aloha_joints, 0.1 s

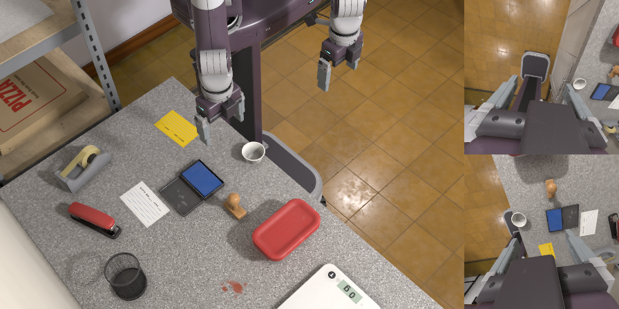R joints 39 13 22 129 0 15 -39, 263 -356 230, 0 0 -100, 0 -100 0, 94. L joints -39 29 10 111 0 31 39, 347 -48 246, 0 0 -100, 0 -100 0, 94. Torso joints 928. Camera 912 -818 1233, -46 35 -82, 66 75 -6
[-0.687, 0.501, 0.167, 1.935, 0.000, 0.539, 0.687, 1.00, 0.687, 0.231, 0.385, 2.259, -0.002, 0.266, -0.685, 1.00, 0.928]

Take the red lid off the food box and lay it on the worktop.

[-0.686, 0.500, 0.167, 1.935, 0.000, 0.541, 0.686, 1.00, 0.685, 0.231, 0.385, 2.259, -0.001, 0.268, -0.684, 0.90, 0.928]
